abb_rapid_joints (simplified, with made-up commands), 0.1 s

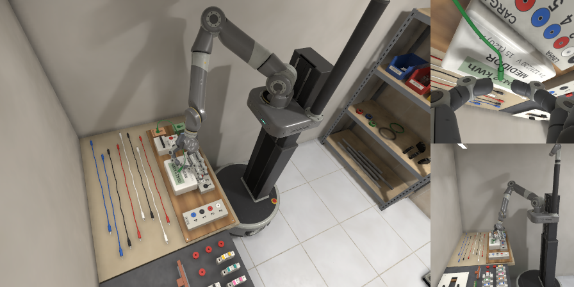R joints 49 61 45 127 56 -19 159, 550 42 960, 35 31 -89, -61 79 4, 25, tips 0 -25 158, 30 125 157, 0 23 160, -30 125 157. Torso joints 962. Base. Camera 768 675 1952, -34 -55 -76, -91 41 11
MoveAbsJ [48.9,60.7,45.1,126.6,56.3,-18.5,159.3], v10, fine, tool0;
g_MoveTo 25.3;
Set_thumb [0.0,-25.5,158.2];
Set_index [30.3,124.8,156.7];
Set_middle [0.0,23.1,160.5];
Set_ring [-30.3,124.7,156.7];
Set_torso [962.3];
Set_base [0.0,0.0,0.0];

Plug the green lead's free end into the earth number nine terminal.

MoveAbsJ [50.8,65.1,46.6,125.8,57.6,-22.0,156.4], v200, fine, tool0;
g_MoveTo 25.4;
Set_thumb [0.0,-25.7,158.3];
Set_index [30.3,124.9,156.6];
Set_middle [0.0,22.8,160.6];
Set_ring [-30.3,124.1,157.2];
Set_base [-0.1,0.0,0.0];
